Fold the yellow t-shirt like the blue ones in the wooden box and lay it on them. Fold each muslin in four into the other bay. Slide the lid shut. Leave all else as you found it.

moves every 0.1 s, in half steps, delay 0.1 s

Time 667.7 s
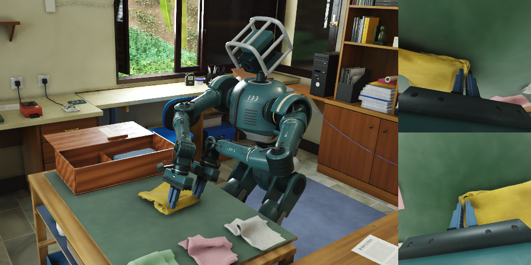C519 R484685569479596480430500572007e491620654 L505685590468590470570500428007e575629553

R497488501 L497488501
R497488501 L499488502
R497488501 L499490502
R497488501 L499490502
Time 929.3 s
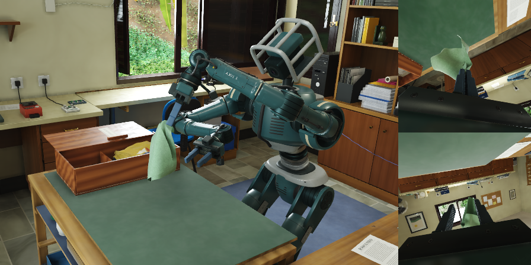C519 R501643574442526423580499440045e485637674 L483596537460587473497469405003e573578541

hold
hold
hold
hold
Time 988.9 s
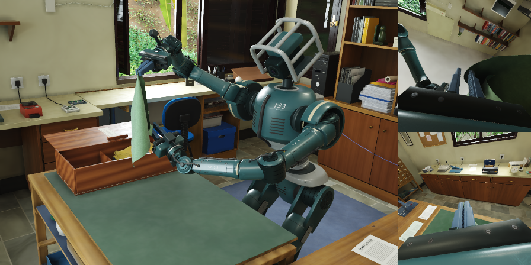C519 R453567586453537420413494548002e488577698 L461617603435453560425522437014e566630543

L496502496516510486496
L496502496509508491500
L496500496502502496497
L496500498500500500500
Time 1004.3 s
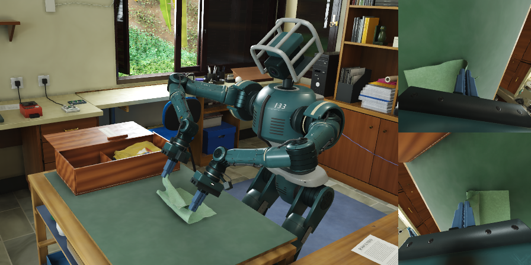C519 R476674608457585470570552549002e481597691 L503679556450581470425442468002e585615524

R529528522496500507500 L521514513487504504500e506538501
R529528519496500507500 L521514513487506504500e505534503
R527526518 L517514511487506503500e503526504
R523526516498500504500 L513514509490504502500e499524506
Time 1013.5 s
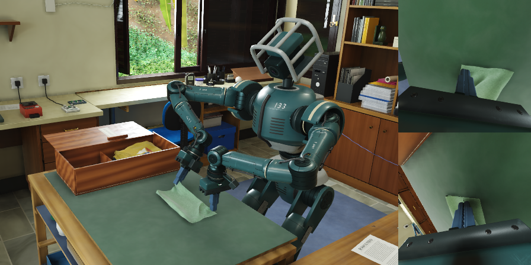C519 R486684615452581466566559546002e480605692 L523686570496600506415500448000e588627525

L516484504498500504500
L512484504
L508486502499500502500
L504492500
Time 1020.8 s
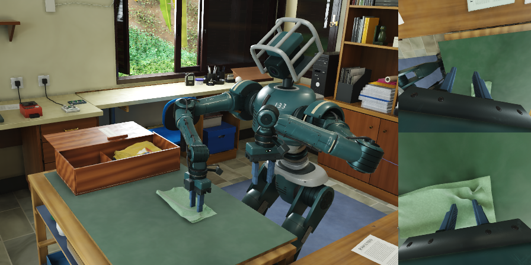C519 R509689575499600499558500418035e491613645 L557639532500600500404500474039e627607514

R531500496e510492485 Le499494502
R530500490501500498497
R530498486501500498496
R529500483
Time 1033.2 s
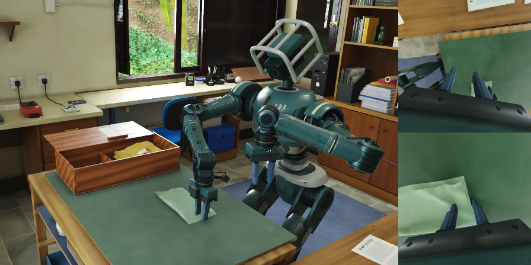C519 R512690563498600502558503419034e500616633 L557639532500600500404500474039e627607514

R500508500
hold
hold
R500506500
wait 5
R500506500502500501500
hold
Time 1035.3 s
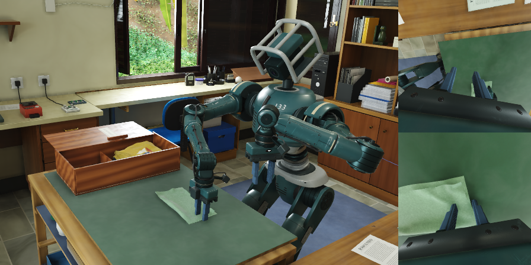C519 R512690563498600503558504419034e501616633 L557639532500600500404500474039e627607514

R500506500
R499506502502502501494
R498506504
R497508505501500503490
R495508506
R495506506502500501497
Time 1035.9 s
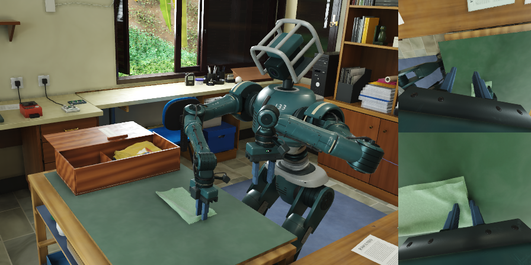C519 R512690563497600503558504418022e501616633 L557639532500600500404500474039e627607514

R495506506
R496506504502500501494
R495506506504500502500
R496506504502500501496
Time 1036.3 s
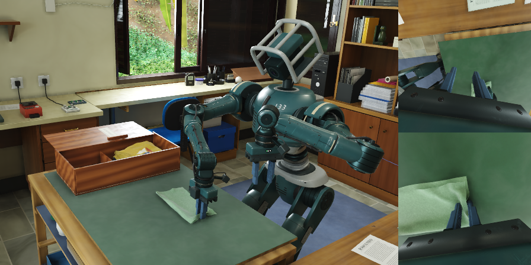C519 R511690564496600504558506419013e501616633 L557639532500600500404500474039e627607514

R496506504502500501500
R496508504504500502496
R495506506
R496506507503500504500
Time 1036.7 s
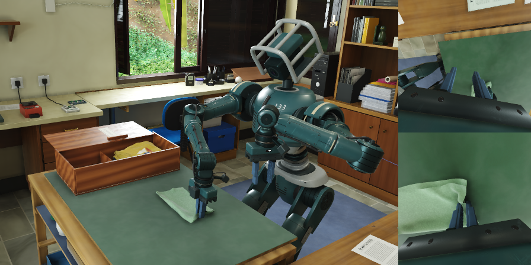C519 R511690564496600506558508419008e501616633 L557639532500600500404500474039e627607514

R496506507
R496508507504500502500
hold
R495506506
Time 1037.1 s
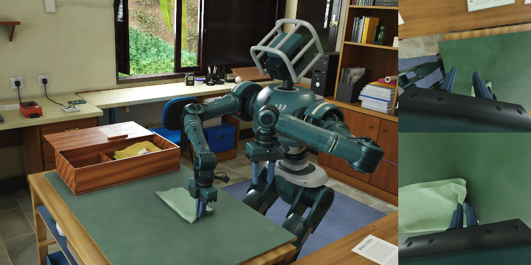C519 R511690565494600507558509419008e501616633 L557639532500600500404500474039e627607514

hold
hold
hold
R496504504
R496500504500502500500
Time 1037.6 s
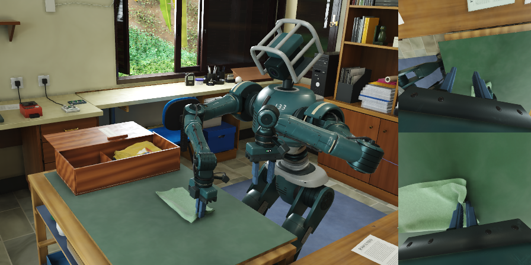C519 R511690565495600507558509419008e501616633 L557639532500600500404500474039e627607514

R496496504
R498492504498500499500
R499488502496500498500
R499488502
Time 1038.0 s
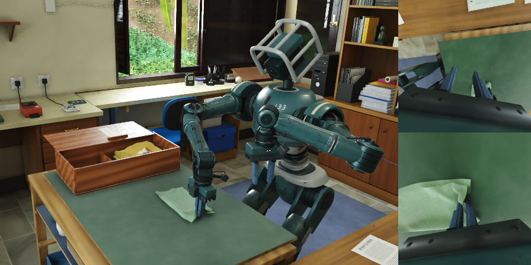C519 R510689566495600506557508418008e500615634 L557639532500600500404500474039e627607514

R499490502499500497495
R499490502497500496500
R497488501
R498488504496500498500
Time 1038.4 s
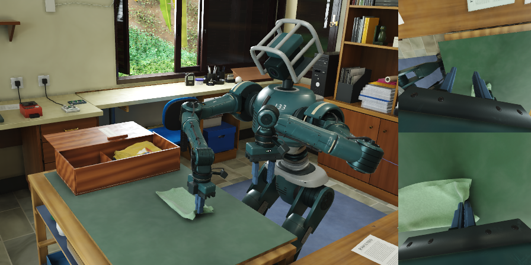C519 R510687566497600504557505418003e498614635 L557639532500600500404500474039e627607514

R498490504496500498500
R497492505496500498500
R497492505497500496500
R497492505497500496500
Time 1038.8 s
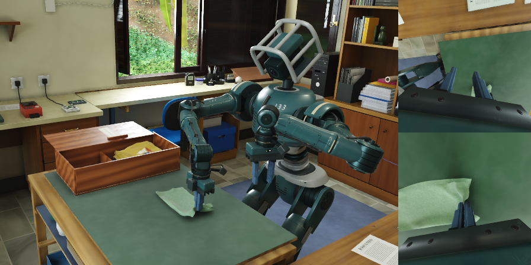C519 R509684567498600502557502418003e496613638 L557639532500600500404500474039e627607514

R496490504496500498500
R496490504496500498500
R496492504497500496500
R495494506497500496500
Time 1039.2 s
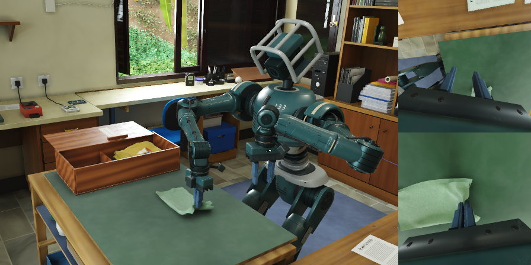C519 R508682568501600499557499418003e494612641 L557639532500600500404500474039e627607514

R497496505496500498500
hold
hold
hold
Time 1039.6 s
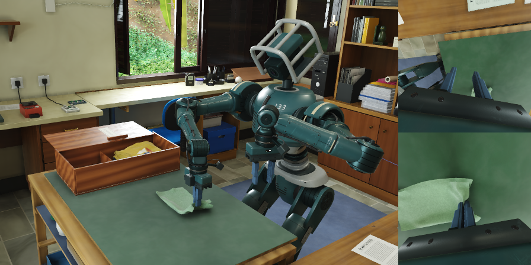C519 R508682569501600498557497418003e493612643 L557639532500600500404500474039e627607514

R498494504499500497500
R494488508496500496500
R491480513492498494500
R488476519488498492500
R485474521487500491500
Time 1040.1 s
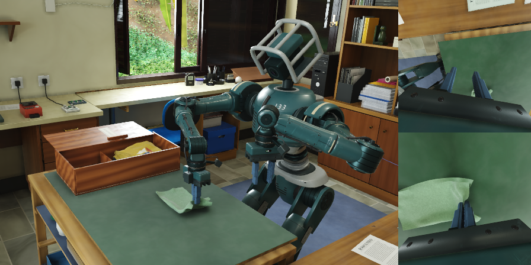C519 R507679571504600495557493418003e490612646 L557639532500600500404500474039e627607514

R483474525488500489500
R481476529488500489500e475494554
R478480529487500491500e477496560
R478482531487500491500e479500559
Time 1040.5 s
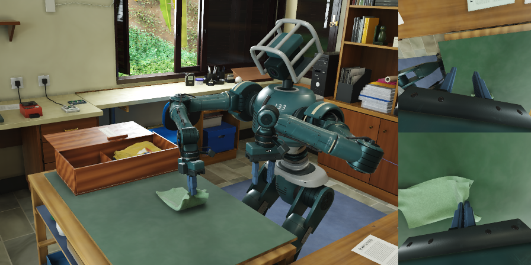C519 R503673577512598484556480420003e484610661 L557639532500600500404500474039e627607514

R477484533488500489500
R477488533488500489500
R478494536487500491500
R478500534487500491500
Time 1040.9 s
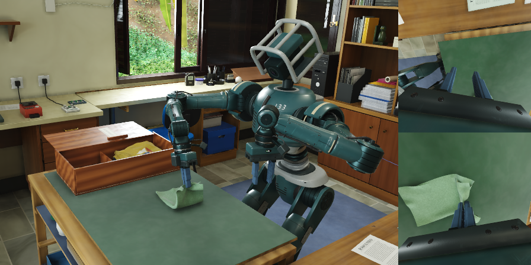C519 R498670583518595475555469422003e481611671 L557639532500600500404500474039e627607514

R477504533487500491500
R478508529488500492500
R479510528490500493500
R485510521492500494500
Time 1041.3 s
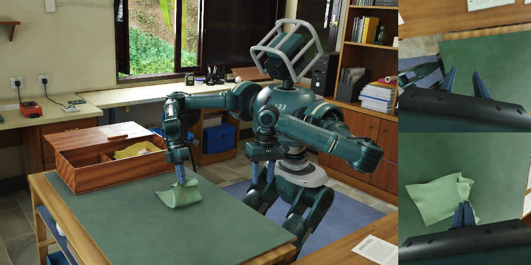C519 R493671591524591465552458426003e480616686 L557639532500600500404500474039e627607514

R490508515494500495500
R496504507
hold
R500500500
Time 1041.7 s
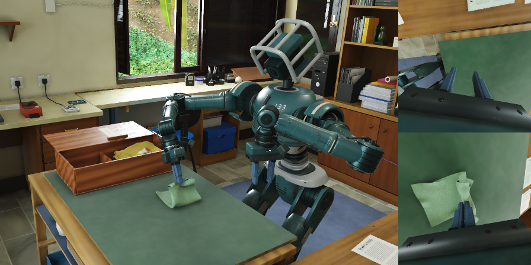C519 R491672593527588462551453427003e480618689 L557639532500600500404500474039e627607514

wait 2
R496504504498500499500
R493506510496500498500
R490510515493498496500
R488514519491498495500
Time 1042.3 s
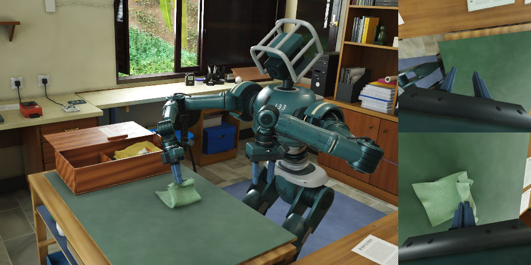C519 R490673594527588461550452428003e480618690 L557639532500600500404500474039e627607514

R484518523492500494500
R483522525492500494500
R483524525492500494500
R484524523494500495500e505508525
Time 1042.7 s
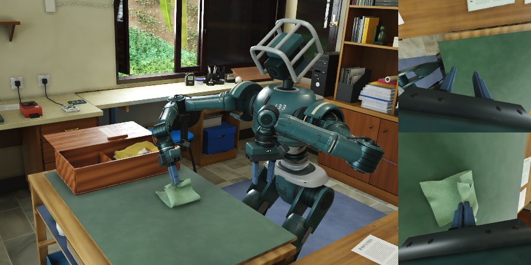C519 R487677600532584455549445432003e482623699 L557639532500600500404500474039e627607514

R486522520493500496500
R487520518495500497500
R493518514496500498500
R495514511496500498500
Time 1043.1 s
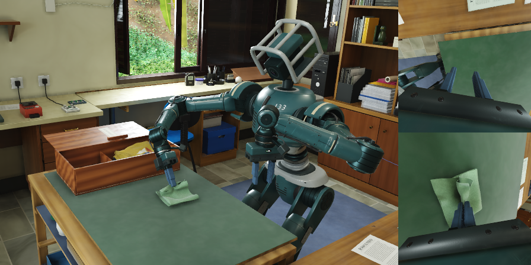C519 R484682604534581452547441434003e483625702 L557639532500600500404500474039e627607514

hold
hold
R500500500
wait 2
R498500504
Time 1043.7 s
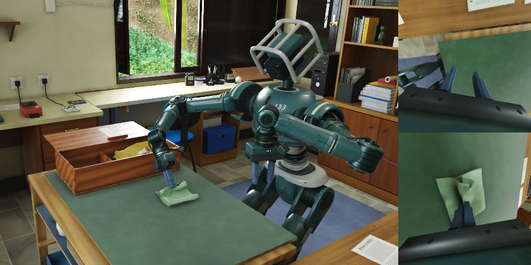C519 R484683605535580451546440435003e483625703 L557639532500600500404500474039e627607514

R495502509502500501527
R491502513507500504500
R487504518512500506500
R486506520521500513500
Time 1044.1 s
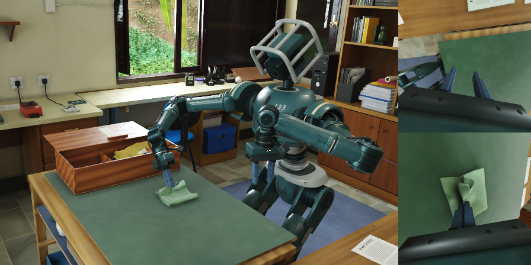C519 R482684608532583455548444432003e483624704 L557639532500600500404500474039e627607514

R488506519525500517500
R488504519528500521500
R486502520529500522500
R484496519528500521500
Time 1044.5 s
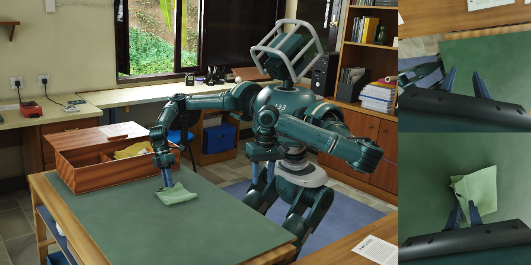C519 R479685611521593470554463424024e482621701 L557639532500600500404500474039e627607514

R487490516523502516500
R493484510519502512500
R499478502513500509500e496476478
R504472496508498506500
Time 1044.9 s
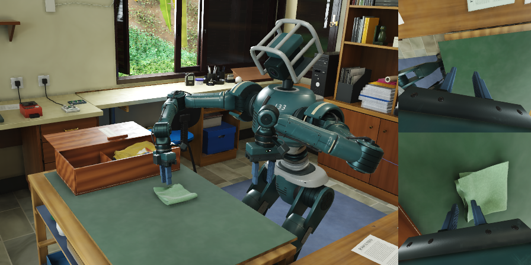C519 R477682614510598486556482419030e481617696 L557639532500600500404500474039e627607514

R505470494506500505503
R506470492505500503500
R505470489505500503500
R505476489505500503500
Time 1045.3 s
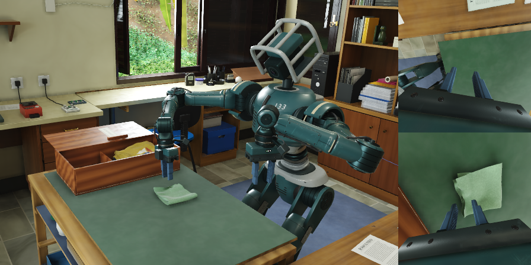C519 R478676613507599490557488419033e480612693 L557639532500600500404500474039e627607514

R508484488505500503500
R508490488505500503500
R508496488503500504503
R509498487503500504500
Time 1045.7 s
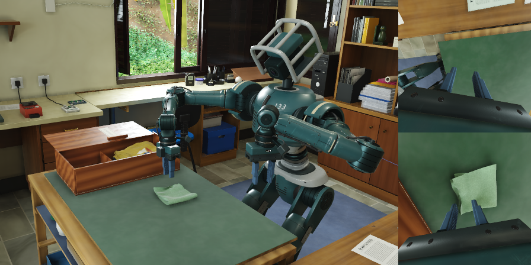C519 R480673610504600494557493418036e480610688 L557639532500600500404500474039e627607514

R510498485505500503500
R511498483505500503500
R512498481505500503500
R513498479503500504500
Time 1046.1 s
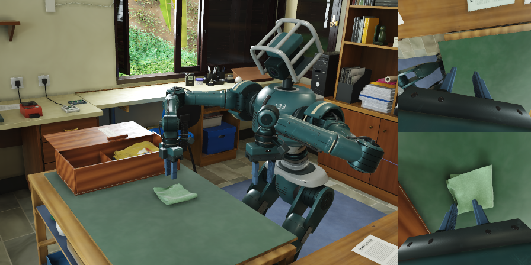C519 R482672606502600498558497418036e480609682 L557639532500600500404500474039e627607514

R515498479503500504500
R516498477504500502500e503490468 Le500502500
R517498475504500502503
R517498475504500502500
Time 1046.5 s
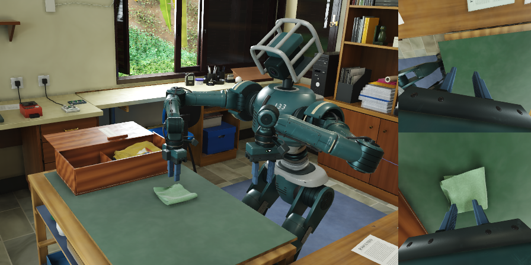C519 R485672601500600500558500418039e480608676 L557639532500600500404500474039e627607514

R517500475504500502500
R517500475
R516500477501500503500
R512500481
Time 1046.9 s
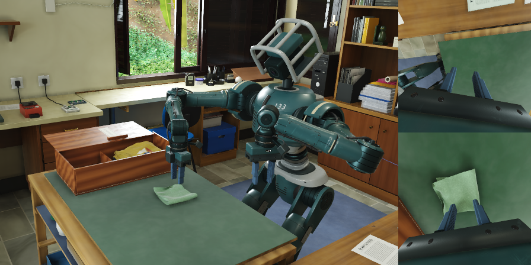C519 R489672597499600502558502418039e481608670 L557639532500600500404500474039e627607514

R509500487502500501500
hold
hold
hold
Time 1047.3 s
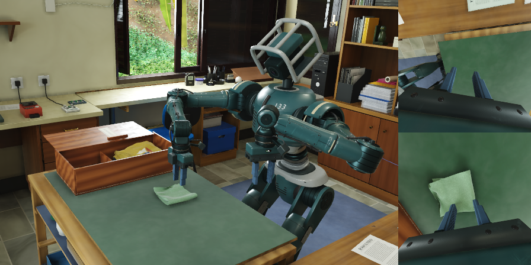C519 R490672595498600503558504418039e482608667 L557639532500600500404500474039e627607514

R500500500
hold
R501506498
R504512496
R505520494
R506526492
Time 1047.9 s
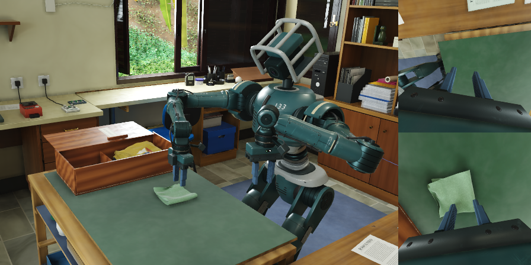C519 R491673594498600503558503418039e482609666 L557639532500600500404500474039e627607514

R508530493
R506534492499500502500
R504536496
R502534496
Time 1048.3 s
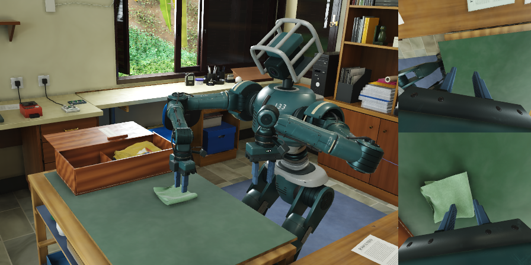C519 R492680592498600503557504418039e483613664 L557639532500600500404500474039e627607514

R502532496502500501500e504510488
R502530496e504506488
R501522498
R500516500
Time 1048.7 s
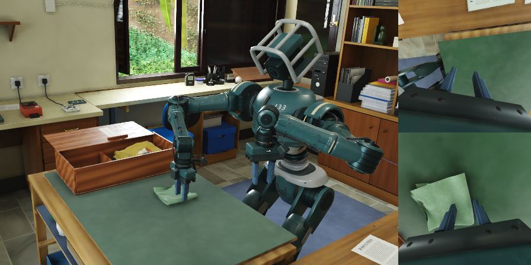C519 R493687592497600504557505418039e484615662 L557639532500600500404500474039e627608514

hold
R500502500
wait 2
R500502500
hold
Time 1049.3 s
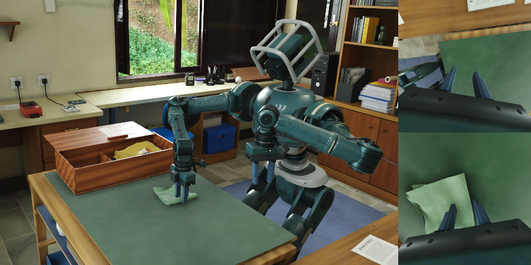C519 R493689592497600504557505418039e484616662 L557639532500600500404500474039e627608514

R500504500
R500504500
R500504500
R500504500
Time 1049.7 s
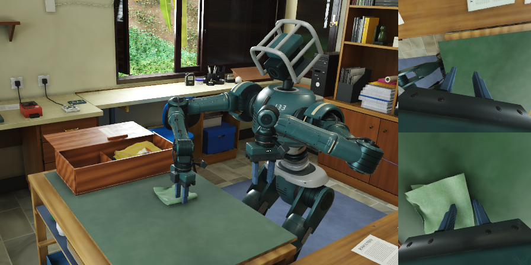C519 R493689592497600504557505418039e484616662 L557639532500600500404500474039e627608514

hold
R500504500
R499504502500500500495
R498504504
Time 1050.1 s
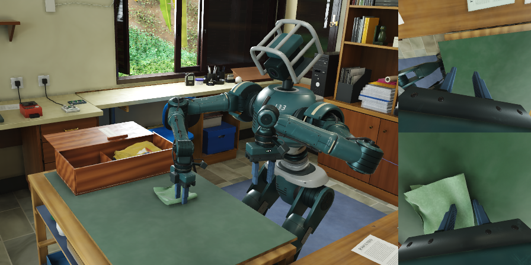C519 R493690592497600504557505418039e484616662 L557639532500600500404500474039e627608514

R497504505502500501493
hold
R498504504502500501493
R497504505
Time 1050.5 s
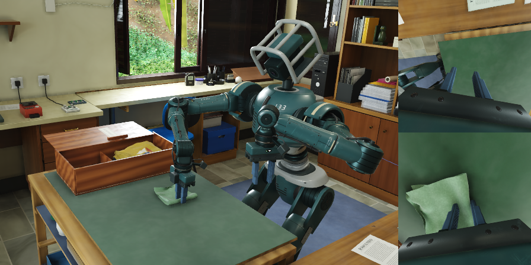C519 R492690592497600504557505418028e484616662 L557639532500600500404500474039e627608514

R496502507502500501495
R495502506504500502500
R496504504504500502494
R497504505
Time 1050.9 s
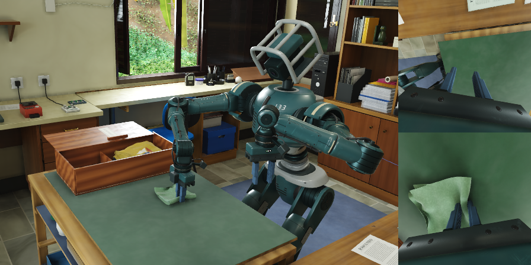C519 R491690593496600506557508418012e484616662 L557639532500600500404500474039e627608514

R497504505501500503496
R496502504503500504500
R497502505505500503500
R497504505
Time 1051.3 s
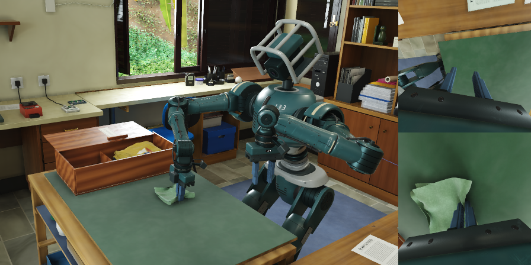C519 R491690594494600507557509419005e484616662 L557639532500600500404500474039e627608514

R497502505504500502500
hold
hold
hold
